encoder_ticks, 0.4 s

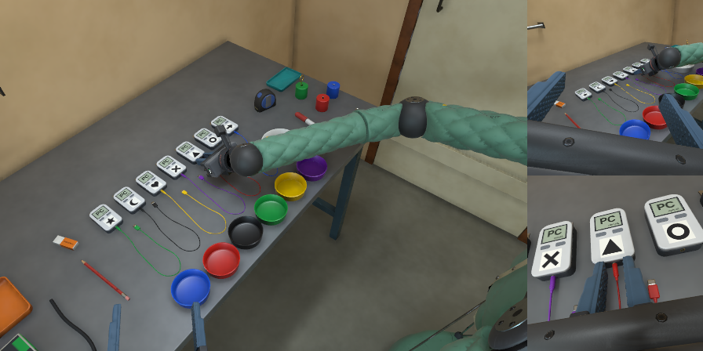R joints 70 2 -82 77 15 -67 -107, 941 282 18, 83 17 -54, 20 -98 0, 20. L joints 14 24 61 126 90 -96 134, 499 634 264, 88 -47 -7, -47 -82 -34, 110. Torso joints 562. Camera 207 656 869, 50 -42 -76, -64 -77 -1
2850,2071,1109,2920,2223,1284,827,20,2212,2327,2744,3481,3068,960,3568,110,562

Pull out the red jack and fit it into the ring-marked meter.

2850,2071,1109,2923,2223,1282,827,0,2212,2327,2744,3481,3068,960,3568,110,562
